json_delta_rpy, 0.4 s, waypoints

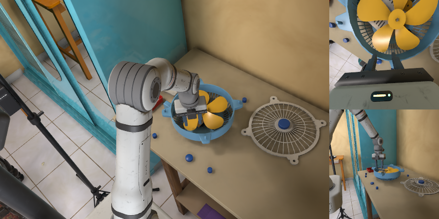R 490 173 127, 1 1 -100, 73 -68 0, 42. Camera 20 -334 1095, 36 51 -78, 68 -72 -16

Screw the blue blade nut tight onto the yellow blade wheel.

{"arm": {"position": {"x": -27.7, "y": -12.3, "z": 0.1}, "rotation": {"roll": -0.4, "pitch": -0.2, "yaw": 40.4}}}
